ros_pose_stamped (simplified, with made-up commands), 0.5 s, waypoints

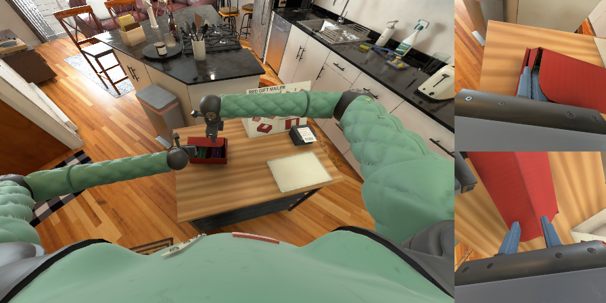R 634 38 206, 16 1 -99, 97 -17 16, 38. L 643 179 127, 80 -4 -59, -2 -100 5, 2. Base. Head -3 54. Camera 136 -1 779, 58 -3 -82, -5 -100 0
right_pose: {position: {x: 0.6342, y: 0.0383, z: 0.2058}, orientation: {x: 0.763, y: 0.641, z: 0.064, w: 0.049}}
right_gripper: {position: 0.0383}
left_pose: {position: {x: 0.6434, y: 0.1787, z: 0.1272}, orientation: {x: 0.893, y: 0.003, z: 0.450, w: 0.024}}
left_gripper: {position: 0.0018}
base: {forward: 0.0000, left: 0.0000, turn_left: 0.000}
head: {pan: -0.045, tilt: 0.949}

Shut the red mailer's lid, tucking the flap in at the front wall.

right_pose: {position: {x: 0.6403, y: 0.0472, z: 0.2065}, orientation: {x: 0.731, y: 0.680, z: 0.034, w: 0.038}}
right_gripper: {position: 0.0413}
left_pose: {position: {x: 0.6432, y: 0.1786, z: 0.1273}, orientation: {x: 0.891, y: 0.004, z: 0.452, w: 0.026}}
left_gripper: {position: 0.0000}
head: {pan: -0.043, tilt: 0.946}
